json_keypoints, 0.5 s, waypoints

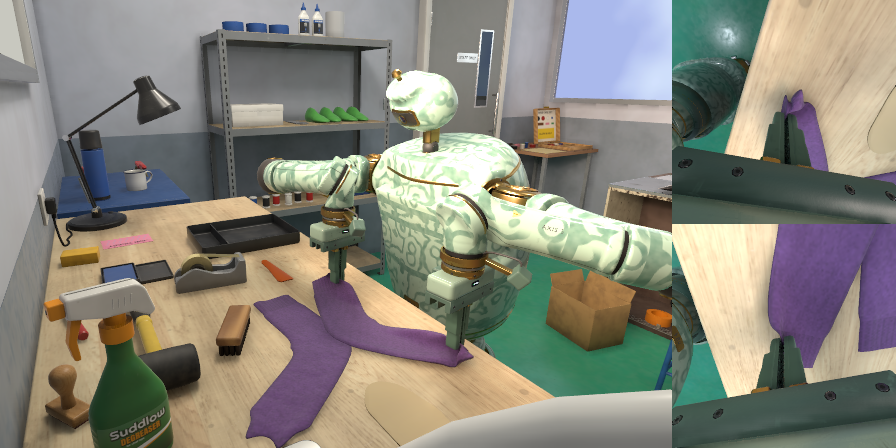R 405 47 935, 1 -1 -100, 99 17 1, 4. L 359 350 933, 0 -1 -100, 99 17 0, 2. Base. Camera 827 795 1319, -47 -83 -30, -87 49 0
{"right": {"points": [404.1, 47.5, 1054.7, 393.3, 44.7, 934.6, 416.6, 48.8, 934.7]}, "left": {"points": [358.8, 350.9, 1053.2, 369.8, 351.5, 933.2, 347.7, 347.7, 933.3]}, "base": [0.0, 0.0, 0.000]}

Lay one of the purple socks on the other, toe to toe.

{"right": {"points": [410.4, 68.8, 1137.4, 398.7, 68.4, 1017.3, 423.8, 67.8, 1017.5]}, "left": {"points": [425.4, 366.4, 1136.2, 435.5, 365.0, 1016.1, 414.6, 365.4, 1016.2]}, "base": [0.1, 0.0, 0.000]}
